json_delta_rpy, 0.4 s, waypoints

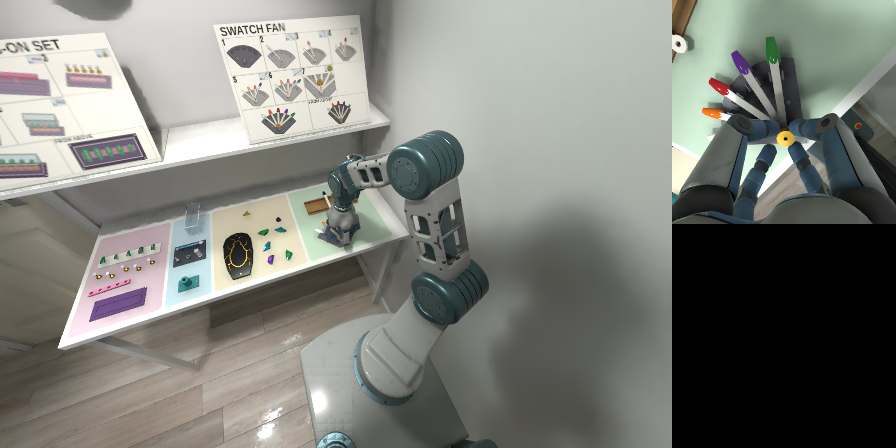R 489 -33 41, 0 0 -100, -100 7 0, 24, tips 0 -21 158, 23 0 158, 0 22 158, -28 0 158. Base. Camera 14 142 725, 61 -19 -77, -30 -95 0

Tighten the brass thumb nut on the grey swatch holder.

{"arm": {"position": {"x": -0.4, "y": -2.2, "z": 0.4}, "rotation": {"roll": 0.0, "pitch": 0.0, "yaw": -18.0}, "grip": 0.03, "thumb": {"thumb_x": 0.0, "thumb_y": 3.9, "thumb_z": -1.6}, "index": {"index_x": -6.9, "index_y": 0.0, "index_z": -2.5}, "middle": {"middle_x": 0.0, "middle_y": -5.9, "middle_z": -2.2}, "ring": {"ring_x": 5.6, "ring_y": 0.0, "ring_z": -2.1}}}
